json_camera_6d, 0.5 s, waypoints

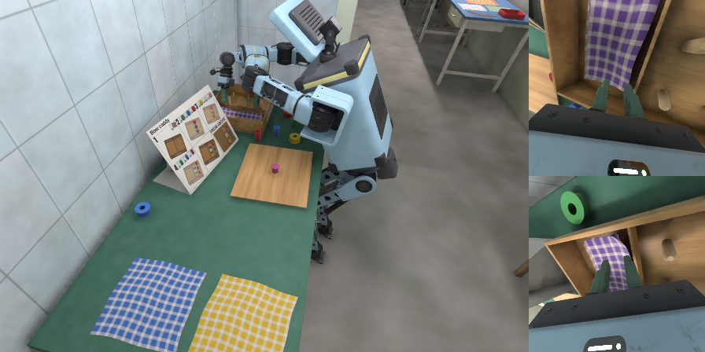R -216 -410 1641, -12 92 38, 23 -35 91, 25. L -43 -375 1611, -12 91 39, 21 -36 91, 26. Base. Camera 912, 3 -73 -68
{"right": {"position": [-0.216, -0.410, 1.641], "rotation": [-0.966, -0.193, 0.170, 0.229, -0.347, 0.909], "gripper": 0.025}, "left": {"position": [-0.043, -0.375, 1.611], "rotation": [-0.970, -0.188, 0.152, 0.212, -0.360, 0.908], "gripper": 0.026}, "base": [0.000, 0.000, 0.000]}

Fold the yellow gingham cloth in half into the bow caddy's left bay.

{"right": {"position": [-0.208, -0.459, 1.586], "rotation": [-0.954, -0.219, 0.206, 0.288, -0.474, 0.832], "gripper": 0.038}, "left": {"position": [-0.039, -0.419, 1.550], "rotation": [-0.959, -0.219, 0.182, 0.269, -0.490, 0.829], "gripper": 0.038}, "base": [0.000, 0.000, 0.000]}
